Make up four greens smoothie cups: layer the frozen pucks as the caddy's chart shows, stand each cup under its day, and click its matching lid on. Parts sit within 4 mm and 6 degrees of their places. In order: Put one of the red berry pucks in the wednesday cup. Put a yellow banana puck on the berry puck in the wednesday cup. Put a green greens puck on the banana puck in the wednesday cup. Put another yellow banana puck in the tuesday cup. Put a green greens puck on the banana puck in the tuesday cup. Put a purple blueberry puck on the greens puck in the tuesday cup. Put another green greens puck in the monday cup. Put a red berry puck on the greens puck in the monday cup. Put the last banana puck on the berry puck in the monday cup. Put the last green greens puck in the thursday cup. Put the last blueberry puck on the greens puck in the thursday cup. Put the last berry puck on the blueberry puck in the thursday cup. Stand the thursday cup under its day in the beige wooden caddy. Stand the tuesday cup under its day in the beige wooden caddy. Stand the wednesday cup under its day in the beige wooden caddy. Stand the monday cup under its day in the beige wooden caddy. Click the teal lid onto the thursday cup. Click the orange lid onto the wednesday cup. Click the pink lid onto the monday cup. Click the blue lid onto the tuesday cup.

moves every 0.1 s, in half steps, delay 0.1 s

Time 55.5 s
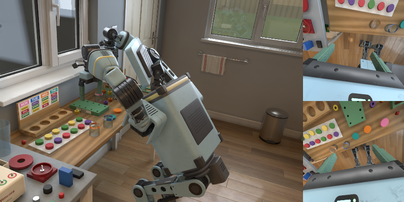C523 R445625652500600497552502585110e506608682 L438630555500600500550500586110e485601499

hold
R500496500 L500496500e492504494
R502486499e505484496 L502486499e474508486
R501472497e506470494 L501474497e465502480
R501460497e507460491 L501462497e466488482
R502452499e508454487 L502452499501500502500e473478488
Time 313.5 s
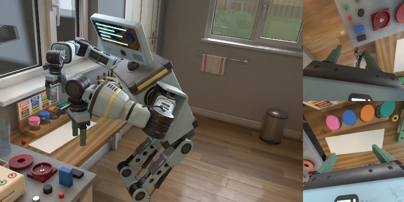C523 R384650597499600500536500593110e396598673 L443642473500600500443500583071e515613466

R537460485
R524474489499500498500
R513486493
R506492498
hold
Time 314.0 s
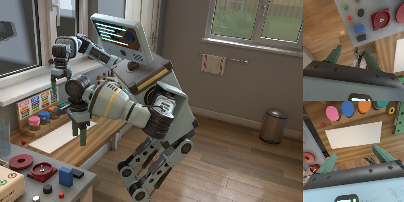C523 R391642593500600500536500593110e399592670 L443642473500600500444500583071e515613466

R502500499
hold
hold
hold
hold
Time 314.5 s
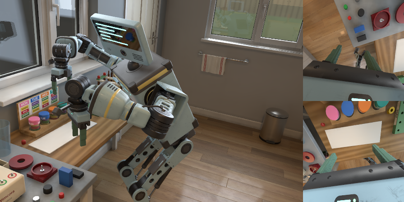C523 R392642593500600500536500593110e399592670 L443642473500600500444500583071e515613466

hold
hold
hold
hold
hold
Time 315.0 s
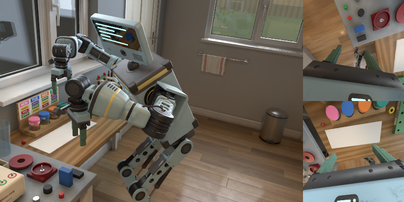C523 R391642593500600500536500593110e399592670 L443642473500600500443500583071e515613466

done
